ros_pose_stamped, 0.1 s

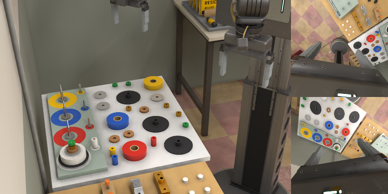R 496 -312 477, 0 0 -100, 0 100 0, 110. L 603 141 468, 0 0 -100, 0 -100 0, 110. Base. Camera 1541 493 1041, -68 -49 -54, -57 82 -3
right_pose: {position: {x: 0.4960, y: -0.3122, z: 0.4771}, orientation: {x: 0.000, y: -1.000, z: 0.000, w: 0.000}}
right_gripper: {position: 0.1100}
left_pose: {position: {x: 0.6025, y: 0.1415, z: 0.4678}, orientation: {x: -1.000, y: 0.000, z: 0.000, w: 0.000}}
left_gripper: {position: 0.1100}
base: {forward: 0.0000, left: 0.0000, turn_left: 0.000}

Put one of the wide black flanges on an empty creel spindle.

right_pose: {position: {x: 0.4966, y: -0.3116, z: 0.4771}, orientation: {x: 0.000, y: -1.000, z: 0.000, w: 0.000}}
left_pose: {position: {x: 0.6031, y: 0.1421, z: 0.4676}, orientation: {x: -1.000, y: 0.000, z: 0.000, w: 0.000}}
base: {forward: 0.0462, left: -0.0003, turn_left: -0.013}
